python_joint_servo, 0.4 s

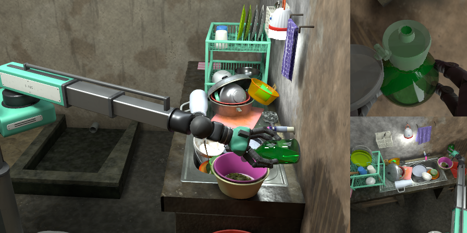R joints 71 198 216 53 -33 -115, 500 -1012 209, 67 -66 -33, 72 48 50, 68, tips 19 -42 147, 18 41 147, -18 40 146, -18 -42 146. Torso joints 758. Camera -441 -1666 883, 57 69 -44, 77 -64 -1
arm.servo_j([1.248, 0.198, 0.216, 0.917, -0.569, -2.007])
arm.gripper.move(0.068)
arm.move_thumb(0.019, -0.042, 0.147)
arm.move_index(0.018, 0.041, 0.147)
arm.move_middle(-0.018, 0.040, 0.146)
arm.move_ring(-0.018, -0.042, 0.146)
torso.move(0.758)

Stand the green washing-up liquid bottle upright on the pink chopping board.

arm.servo_j([1.247, 0.198, 0.215, 0.924, -0.564, -1.823])
arm.gripper.move(0.053)
arm.move_thumb(0.019, -0.032, 0.146)
arm.move_index(0.019, 0.025, 0.144)
arm.move_middle(-0.017, 0.023, 0.143)
arm.move_ring(-0.017, -0.023, 0.143)
